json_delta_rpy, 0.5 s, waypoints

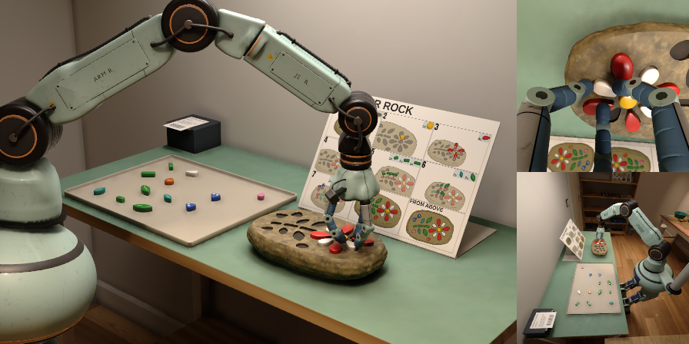R 376 -474 85, 0 0 -100, 39 92 0, 25, tips 0 -21 147, 18 10 146, -17 10 146. Base. Camera -817 -1281 753, 70 62 -35, 66 -75 0

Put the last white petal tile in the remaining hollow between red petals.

{"arm": {"position": {"x": 51.5, "y": 184.1, "z": 14.6}, "rotation": {"roll": -0.3, "pitch": 0.2, "yaw": -17.6}, "index": {"index_x": 0.5, "index_y": 0.4, "index_z": 0.2}, "middle": {"middle_x": -0.6, "middle_y": 0.5, "middle_z": 0.2}}, "base": {"forward": 0.0, "left": -0.2, "turn_left": 0.0}}
